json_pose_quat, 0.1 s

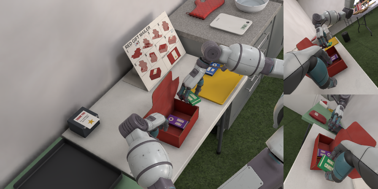R 603 -143 133, 8 -3 -100, 35 94 0, 50, tips 21 23 153, 29 93 154, 6 93 154. L 597 158 145, 1 -17 -99, -6 98 -17, 59, tips 21 -18 153, 30 -98 154, 6 -98 155. Base. Camera 22 942 1338, 46 -55 -69, -81 -58 -8
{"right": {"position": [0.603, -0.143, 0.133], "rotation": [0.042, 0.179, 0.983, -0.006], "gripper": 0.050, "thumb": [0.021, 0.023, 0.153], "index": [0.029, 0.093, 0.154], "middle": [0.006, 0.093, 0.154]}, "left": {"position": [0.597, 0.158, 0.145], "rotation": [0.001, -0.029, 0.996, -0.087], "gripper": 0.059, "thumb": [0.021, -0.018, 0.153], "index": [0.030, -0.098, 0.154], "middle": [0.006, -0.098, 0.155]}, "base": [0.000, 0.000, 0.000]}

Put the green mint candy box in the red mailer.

{"right": {"position": [0.605, -0.098, 0.132], "rotation": [0.042, 0.088, 0.995, -0.003], "gripper": 0.035, "thumb": [0.021, 0.034, 0.152], "index": [0.029, 0.086, 0.154], "middle": [0.006, 0.088, 0.153]}, "left": {"gripper": 0.060, "thumb": [0.021, -0.019, 0.153]}}
